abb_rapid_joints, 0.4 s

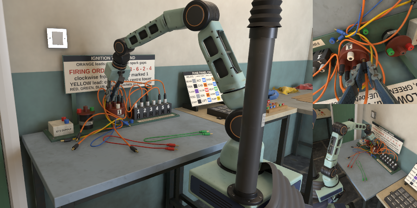R joints -28 21 -10 90 -10 39 25, 648 167 149, 53 0 -85, 0 100 0, 13. Torso joints 163. Base. Camera -398 655 387, 79 -57 -23, -58 -81 2
MoveAbsJ [-27.5,21.3,-10.3,90.3,-9.8,38.8,24.9], vmax, fine, tool0;
g_MoveTo 13.3;
Set_torso [162.8];
Set_base [0.0,0.0,0.0];

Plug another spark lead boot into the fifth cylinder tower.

MoveAbsJ [-27.2,22.0,-10.1,90.2,-9.5,38.9,24.5], vmax, fine, tool0;
g_MoveTo 0.0;
